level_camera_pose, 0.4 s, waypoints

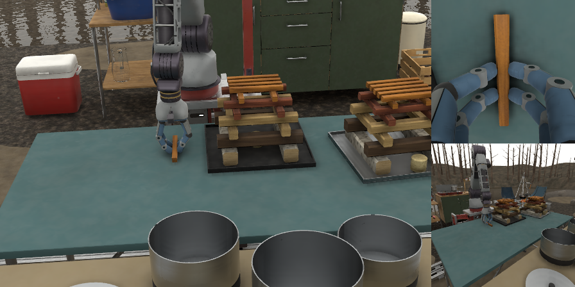R -156 803 1629, 0 100 0, -100 0 -5, 11, tips 18 -13 146, 18 13 146, -18 13 146, -18 -13 146. Base. Camera 820, -2 44 90, 100 4 0
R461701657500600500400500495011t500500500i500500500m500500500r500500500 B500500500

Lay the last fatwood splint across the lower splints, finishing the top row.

R461689657501600500400501492000t500509496i500486494m500486494r500514494
